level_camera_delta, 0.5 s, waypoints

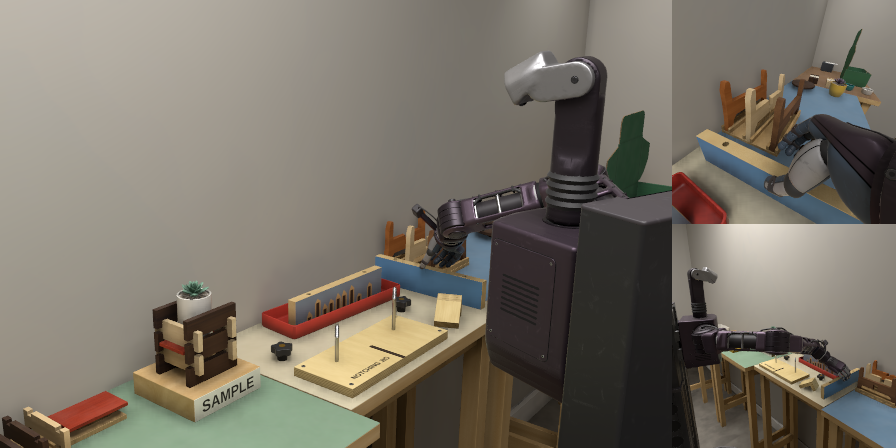R 214 564 1669, -43 84 33, 56 -4 83, 37, tips 12 15 105, 18 64 106, 3 64 105, -11 64 102, -23 66 92. Base. Camera 641, 0 28 96, 100 -1 0

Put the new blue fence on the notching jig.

R500531500500501500483t500509500i500489500m500491500r500491500l500492500 B500500500
